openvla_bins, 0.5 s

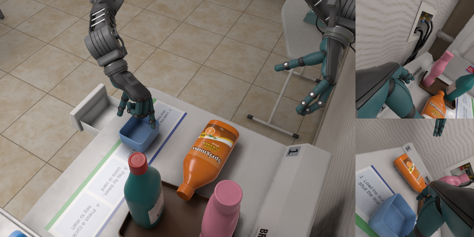R -117 1 841, -10 88 47, 87 31 -38, 69, tips 15 -10 123, 16 104 124, 6 44 74, -10 40 66. L 263 -72 692, -79 46 40, -28 -86 42, 96, tips 15 12 123, 21 -106 124, 4 -106 125, -13 -107 122. Camera 1742, 0 -61 -79

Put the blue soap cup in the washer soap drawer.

131 138 140 128 128 128 183 128 128 128 128 128 128 128 128 128 128 128 128 128 128 128 128 128 128 255 128 128 128 128 128 128 128 128 128 128 128 128
